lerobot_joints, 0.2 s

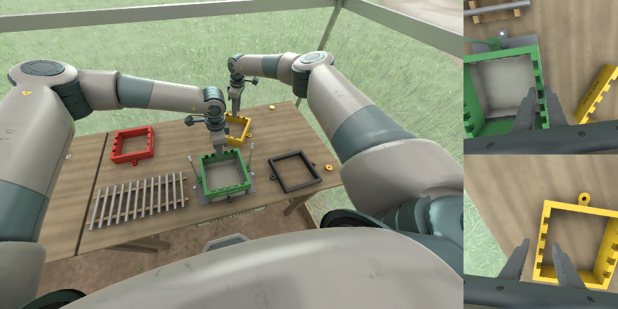R joints 87 18 -108 49 -79 73 -27, 790 -215 73, 0 0 -100, -83 56 0, 46. L joints 92 8 -106 102 -92 74 5, 513 -62 110, 0 0 -100, 100 0 0, 19. Torso joints 764. Base. Camera 127 -19 658, 55 -14 -82, -25 -97 0
{"right_j1.pos": 86.8, "right_j2.pos": 18.4, "right_j3.pos": -108.4, "right_j4.pos": 48.7, "right_j5.pos": -79.4, "right_j6.pos": 73.1, "right_j7.pos": -26.9, "right_grip.pos": 36, "left_j1.pos": 92.0, "left_j2.pos": 7.6, "left_j3.pos": -106.2, "left_j4.pos": 102.0, "left_j5.pos": -91.5, "left_j6.pos": 73.8, "left_j7.pos": 4.5, "left_grip.pos": 15, "t1.pos": 764.2, "forward.pos": 0.0, "left.pos": 0.0, "turn_left.pos": 0.0}

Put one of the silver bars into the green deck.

{"right_j1.pos": 86.9, "right_j2.pos": 18.4, "right_j3.pos": -108.4, "right_j4.pos": 48.8, "right_j5.pos": -79.4, "right_j6.pos": 73.1, "right_j7.pos": -26.8, "right_grip.pos": 36, "left_j1.pos": 95.4, "left_j2.pos": 11.0, "left_j3.pos": -104.0, "left_j4.pos": 105.8, "left_j5.pos": -87.7, "left_j6.pos": 75.0, "left_j7.pos": -1.1, "left_grip.pos": 15, "t1.pos": 763.6, "forward.pos": 0.0, "left.pos": -0.1, "turn_left.pos": 0.0}
